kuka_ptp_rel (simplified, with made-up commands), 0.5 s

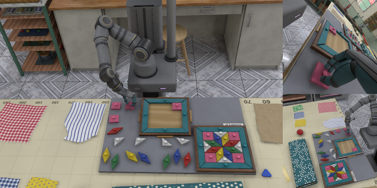R joints -71 -55 -95 131 -24 50 -79, 331 -70 40, 0 0 -100, 34 94 0, 19, tips 13 24 105, 20 55 106, 5 55 105. Torso joints 539. Base. Camera 1477 152 1270, -70 -9 -71, -6 100 -7

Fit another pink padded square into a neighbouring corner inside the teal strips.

PTP_REL {A1 -0.19, A2 -0.04, A3 -0.21, A4 -0.01, A5 -0.08, A6 -0.16, A7 0.00}
GRIP(9.2)
SET_thumb({thumb_x -0.2, thumb_y 5.9, thumb_z 0.0})
SET_index({index_x 0.0, index_y -5.9, index_z 0.0})
SET_middle({middle_x 0.0, middle_y -4.6, middle_z 0.1})
